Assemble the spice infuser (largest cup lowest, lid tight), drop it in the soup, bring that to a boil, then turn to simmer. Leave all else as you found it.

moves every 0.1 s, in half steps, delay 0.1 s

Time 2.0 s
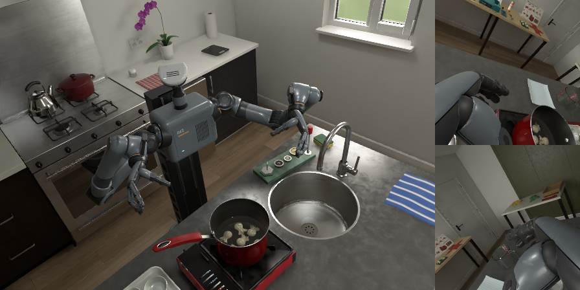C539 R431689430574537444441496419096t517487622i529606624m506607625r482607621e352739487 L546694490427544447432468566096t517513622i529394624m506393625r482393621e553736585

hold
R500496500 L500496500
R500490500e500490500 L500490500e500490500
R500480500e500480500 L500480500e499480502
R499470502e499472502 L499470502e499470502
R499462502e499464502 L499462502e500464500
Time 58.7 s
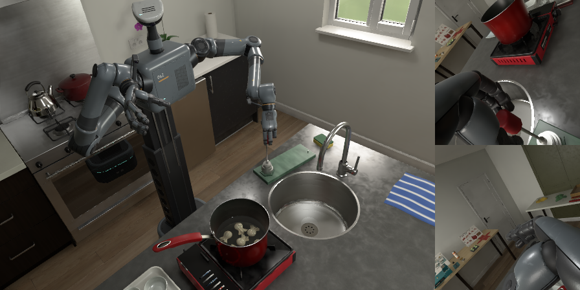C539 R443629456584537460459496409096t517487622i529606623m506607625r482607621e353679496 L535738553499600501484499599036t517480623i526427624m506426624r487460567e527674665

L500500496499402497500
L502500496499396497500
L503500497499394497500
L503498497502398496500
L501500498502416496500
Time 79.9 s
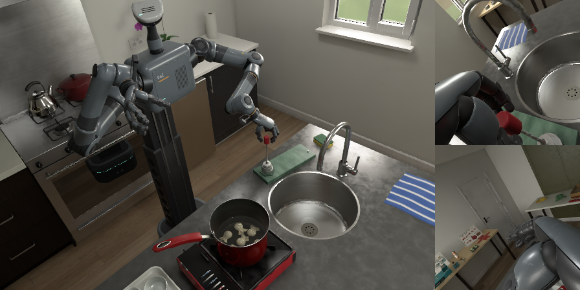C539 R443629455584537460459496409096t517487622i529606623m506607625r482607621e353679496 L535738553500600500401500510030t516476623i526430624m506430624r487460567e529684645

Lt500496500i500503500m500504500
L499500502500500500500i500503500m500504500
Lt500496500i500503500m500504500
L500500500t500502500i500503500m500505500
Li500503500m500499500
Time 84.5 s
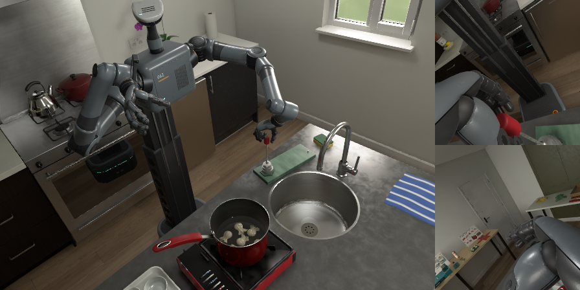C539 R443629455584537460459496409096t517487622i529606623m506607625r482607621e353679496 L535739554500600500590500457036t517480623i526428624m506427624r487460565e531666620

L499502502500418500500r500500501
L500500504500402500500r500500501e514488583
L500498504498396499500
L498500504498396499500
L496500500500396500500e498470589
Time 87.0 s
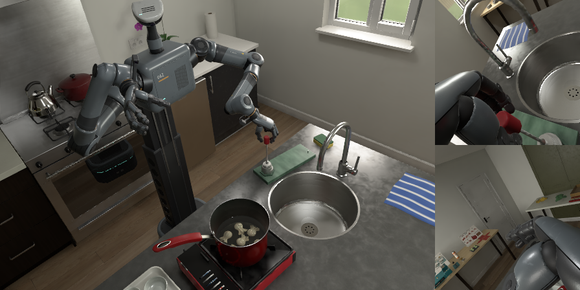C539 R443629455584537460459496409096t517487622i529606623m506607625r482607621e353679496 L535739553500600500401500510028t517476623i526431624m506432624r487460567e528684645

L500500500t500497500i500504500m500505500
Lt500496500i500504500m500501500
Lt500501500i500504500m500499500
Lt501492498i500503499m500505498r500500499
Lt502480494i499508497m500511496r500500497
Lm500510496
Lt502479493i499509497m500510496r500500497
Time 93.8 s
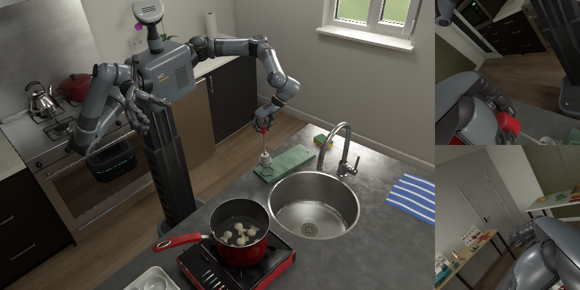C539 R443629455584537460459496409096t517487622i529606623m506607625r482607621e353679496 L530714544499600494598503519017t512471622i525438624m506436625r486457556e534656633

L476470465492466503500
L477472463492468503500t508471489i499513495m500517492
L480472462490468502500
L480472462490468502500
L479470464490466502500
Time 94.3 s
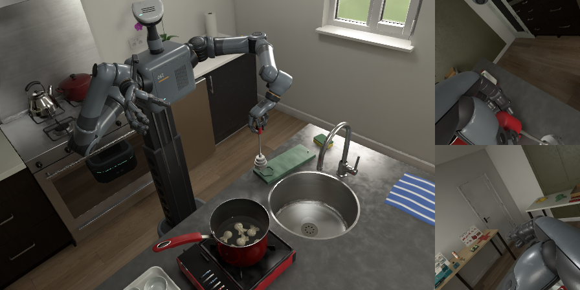C539 R443629455584537460459496409096t517487622i529606623m506607625r482607621e353679496 L524707534499599486588507548018t515471623i525437624m506437625r486457556e534654636

L476470465490466502500e500478511
L476472465491468500500e499476506
L477472463491468500500e498474504
L478472462490466502500
L478472462492466503500
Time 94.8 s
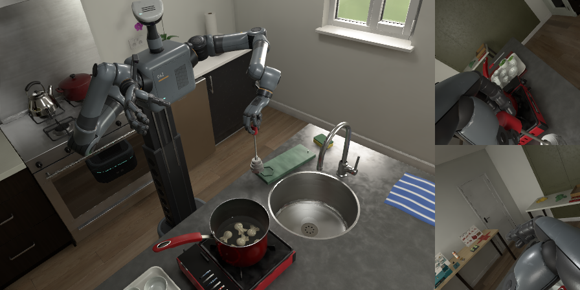C539 R443629456584537460459496409096t517487622i529606623m506607625r482607621e353679496 L518700523504598479568513572018t516471623i525437624m506437625r486457556e534648637

L477470463492468503500
L477470463490468502500
L477470463490466502500
L474470464490466502500
L474470464490466502500e497490481
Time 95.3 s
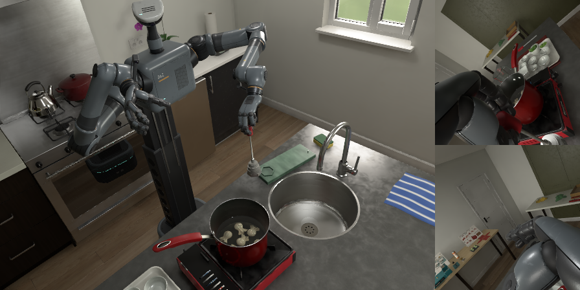C539 R443629455584537460459496409096t517487622i529606623m506607625r482607621e353679496 L513693514508596474546520587018t516471623i525437624m506437625r486457556e533643635

L475472463490466502500e499504473
L478472462490468502500e499516467
L478472462490466502500e499524462
L478472462490466502500e495520456
L478472462490466502500
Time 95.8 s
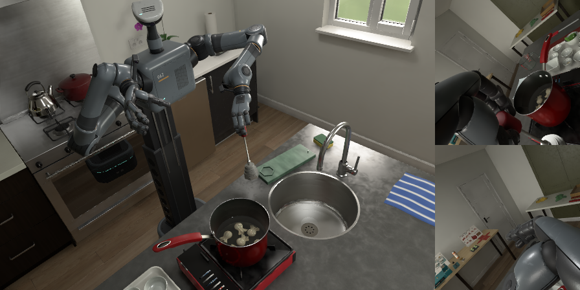C539 R443629455584537460459496409096t517487622i529606623m506607625r482607621e353679496 L505685503515594470513528595017t516471623i525437624m506437625r486457556e532645624

L476474461488466501500t506471489
L474476460489466500500
L474480460491468500500
L475480458490468502500
L471482452488468503500
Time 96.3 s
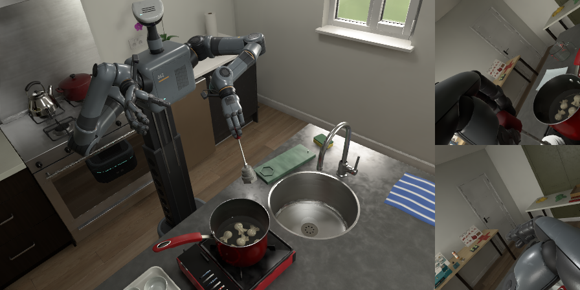C539 R443629455584537460459496409096t517487622i529606623m506607625r482607621e353679496 L500680493522592469486535593017t517471623i525437624m506437625r486457556e529648611

L464482442488470503500e458500422
L455484429486472502500e446500415
L449488418483472503500e430502407
L447496413483472503500
L450500416483474503500
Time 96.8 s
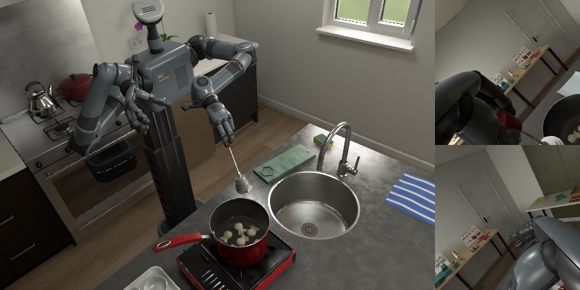C539 R443629455584537460459496409096t517487622i529606623m506607625r482607621e353679496 L488676473528589465457544579017t517471623i525437624m506437625r486457556e511649584

L460500436486480502500
L476500461491488500500
L491498485494494499500
L500498500
hold
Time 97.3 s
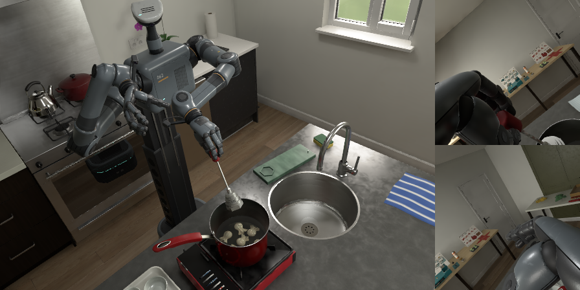C539 R442629455584537460459496409096t517487622i529606623m506607625r482607621e353679496 L480676460531587461446549568017t517471623i525437624m506437625r486457556e499651575

hold
hold
hold
hold
hold
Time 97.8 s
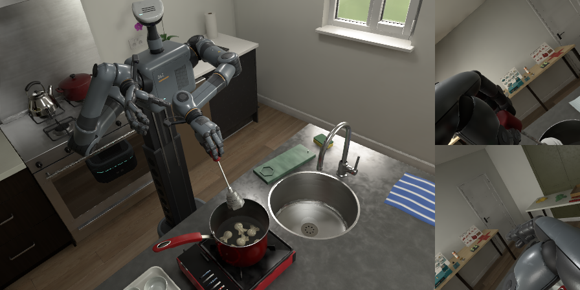C539 R443629455584537460459496409096t517487622i529606623m506607625r482607621e353679496 L481676460531587461446549568017t517471623i525437624m506437625r486457556e499651575

hold
hold
hold
hold
Rr501492501
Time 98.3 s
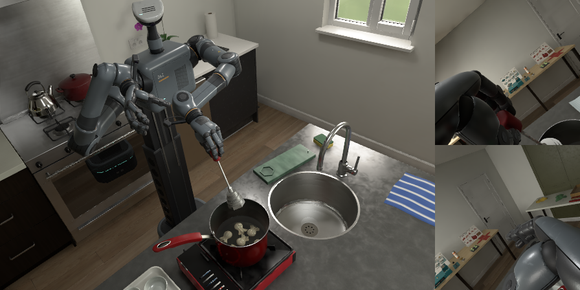C539 R443629455584537460459496409096t517487622i529606623m506607625r482607621e353679496 L481676460531587461446549568017t517471623i525437624m506437625r486457556e499651575

Rr503463497
Rr505438472
Rr504448451
Rr501475456
Rr500495477
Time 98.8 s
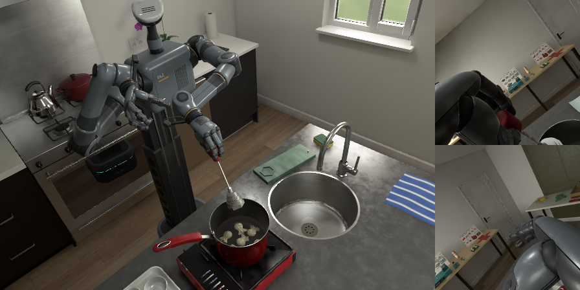C539 R443629455584537460459496409096t517487622i529606623m506607625r487541583e353679496 L481676460531587461446549568017t517471623i525437624m506437625r486457556e499651575

hold
Rr500500495
Rt500502501i500499501m500498500 L500498500
Rt500507502i499493501m500493500 L500514496496500498500
Rt500511502i499489501m500488500r500500499 L501536487495500498500e494512493
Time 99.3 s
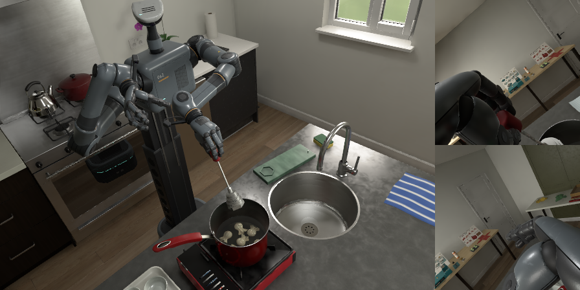C539 R443629455584537460459496409096t517488622i529604624m506606625r487540568e353679496 L481676460531587461446550568017t517471623i525437624m506437625r486457556e498652575

Rt500510501i499486501m500488500 L504562482494502495500
Rt500512500i499488500m500488500 L503578479493502497500
Rt500510500i499489500m500488500 L502584486495500498500
Rt500510500i499490500m500488500 L500582496496500498500
Rt500511500i499489500m500488500 L497572501t503472489m500517491e491530500
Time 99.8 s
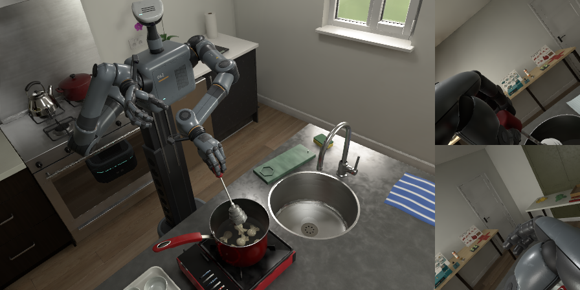C539 R443629455584537460459496409066t517504624i527586625m506588625r487540567e353679496 L482693455532585457447553566017t517471623i525437624m506437625r486457556e495660574

Rt500510500i499489500m500488500 L498562504
Rt500509500i499489500m500489500 L498552504
Rt500509500i499494500m500495500 L499548502e491516500
Rt500500499 L498538504e492498494
Rt500510498i499493498m500493498r500500498 L498528505e496496498
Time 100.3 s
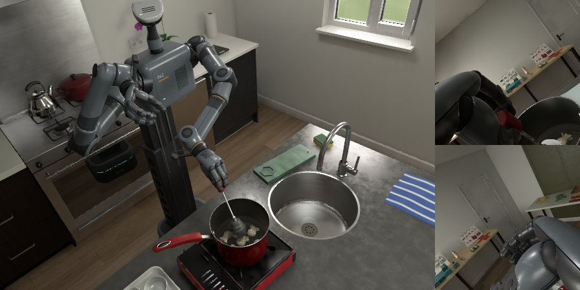C539 R443629455584537460459496409034t517520624i526570625m506571625r487540567e353679496 L482712455532584457448554566017t517471623i525437624m506437625r486457556e492667573

Rt500503500i500499500m500498500r500500499 L494520508
Rt500504500i500501500 L493516510
Rt500507499i500498500m500498500 L492516512
Rt500501500i500501500m500501500r500500501 L492516512
L493516510
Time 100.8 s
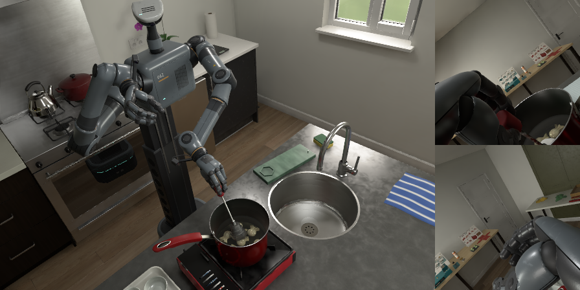C539 R443629455584537460459496409025t517526623i525568624m506568624r487540566e353679496 L480717457532584457448554566017t517471623i525437624m506437625r486457556e492668573

Rt500497501 L493514510
L495508506
Rt500499500
hold
hold
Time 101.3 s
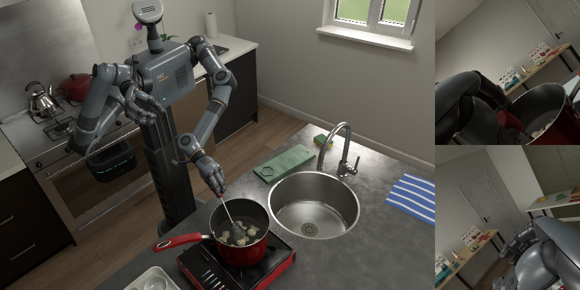C539 R443629455584537460459496409028t517525623i526569625m506569624r487540567e353679496 L479720459533584457448554566017t517471623i525437624m506437625r486457556e492670574

hold
hold
hold
R498498504
hold
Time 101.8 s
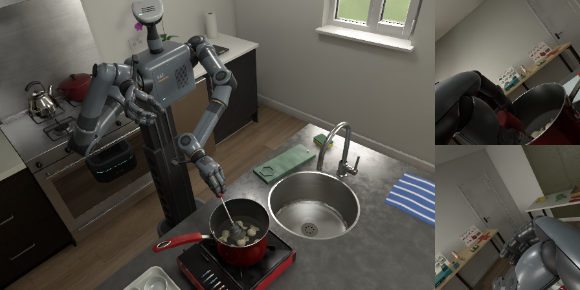C539 R443629455584537460459496409028t517525623i526569625m506569624r487540567e353679496 L479720459532584457448554566017t517471623i525437624m506437625r486457556e492670574

hold
hold
L499500502t501483495i499509497m500510495
Lt500497499i500502499m500502499
L499500502500502500500t500501500i500499500m500499500
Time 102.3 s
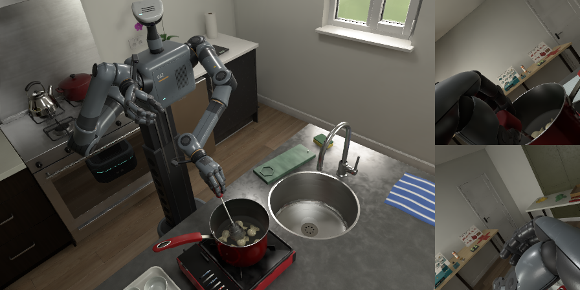C539 R442629456584537460459496409028t517525623i526569625m506569624r487540567e353679496 L479720459532584457448554566018t517471623i525436624m506437625r486457556e492670574

Lt500501500i500499500m500499500
Lt500501500i500498500m500498500
Lt500502500i500497500m500498500
Lt500507500i501493500m500491499r500501503
L500496500t500513500i501488500m500487499r500502506
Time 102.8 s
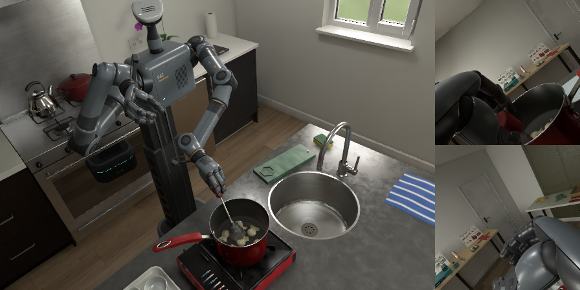C539 R442629456584537460459496409028t517525623i526569625m506569624r487540567e353679496 L479720459532584457448554566025t517475623i525433624m506433625r486457556e493670574

L494484508t501515500i501489500m500488500r500502507
L488466517t500509500r500501506e516478503
L481448529t500502500r500500504e525466507
L478434540500498500500t500498500e532464512
L487440558e546468525
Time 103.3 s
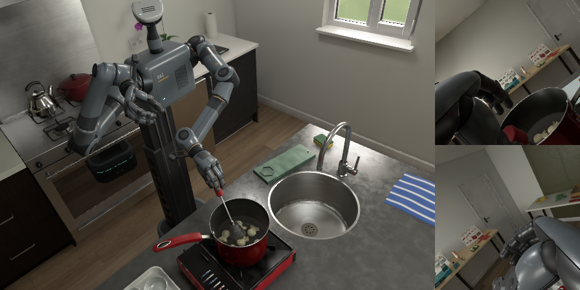C539 R442629455584537460459496409028t517525623i526569625m506569624r487540567e353679496 L476712463532584456448554566052t517489623i527421624m506420625r487460565e498664575

L503452571r500500501e558472537
L516466577e561478545
L521476575e555484544
L518486558e542488538
L511492540e523494521
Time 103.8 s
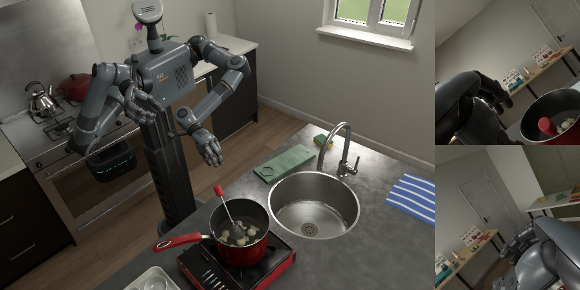C539 R442629456584537460459496409028t517525623i526569625m506569624r487540567e353679496 L477701480532584456448554566050t517487623i527421624m506420625r487460566e510659584

L503496517
L500500504
hold
hold
L514500517500498500500
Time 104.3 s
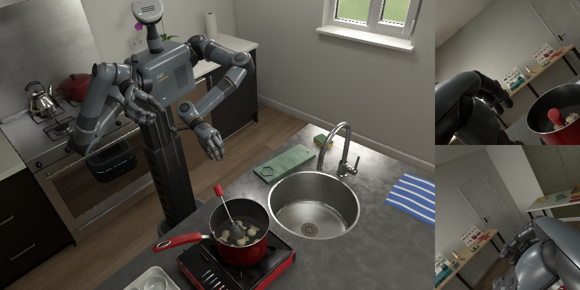C539 R442629455584537460459496409028t517525623i526569625m506569624r487540567e353679496 L479700485532584457448554566050t517487623i527421624m506420625r487460567e513658587

L529500537500494500500
L548500559500490500500e536498542
L562500576500488500500e544492554
L567500585500486500500e547490567
L569498586500484500500e544492574
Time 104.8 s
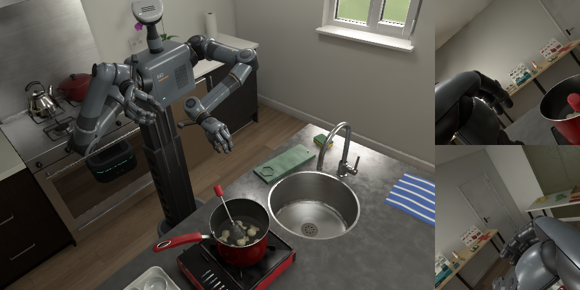C539 R442629456584537460459496409028t517525623i526569625m506569624r487540567e353679496 L490700499536584459443554562050t517487623i527421624m506420625r487460567e524657600

L566498582500486500500e538494572
L561500575500486500500e531494568
L545502555503490499500
L527500534503494499500
L511500514
